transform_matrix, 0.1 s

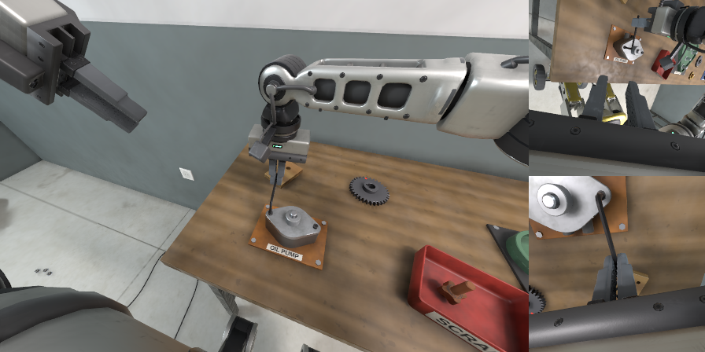R 410 96 912, 0 1 -100, -12 99 1, 4. L 288 284 1089, 20 -59 -78, 3 -79 61, 25. Base. Head 19 44. Camera 118 26 1209, 68 23 -70, 32 -95 0
right matrix: -0.993 -0.118 0.004 0.410 -0.118 0.993 0.008 0.096 -0.005 0.008 -1.000 0.912; gripper: 0.004
left matrix: 0.980 0.026 0.196 0.288 0.140 -0.793 -0.593 0.284 0.139 0.609 -0.781 1.089; gripper: 0.025
base: 0.000 0.000 0.000
head: 0.326 0.769

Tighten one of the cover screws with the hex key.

right matrix: -0.991 0.134 0.001 0.409 0.134 0.991 0.001 0.076 -0.001 0.001 -1.000 0.911; gripper: 0.000
left matrix: 0.980 0.026 0.196 0.288 0.140 -0.793 -0.593 0.283 0.140 0.609 -0.781 1.089
